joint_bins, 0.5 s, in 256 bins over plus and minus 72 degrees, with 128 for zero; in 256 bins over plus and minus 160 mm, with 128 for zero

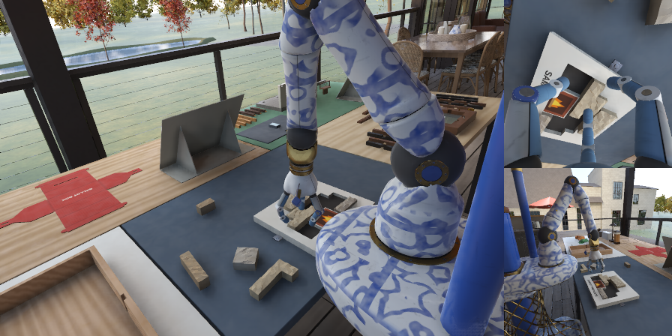R joints -26 28 -33 143 61 16 -62, 356 -28 77, 8 -3 -100, 100 0 8, 65, tips 0 -40 147, 35 20 146, -35 20 147. Torso joints 583. Base. Camera -72 534 600, 65 -61 -46, -71 -69 -10

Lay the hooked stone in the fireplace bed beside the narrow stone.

87 133 123 125 125 136 166 117 128 128 128 128 128 128 128 128 128 128 128 128 128
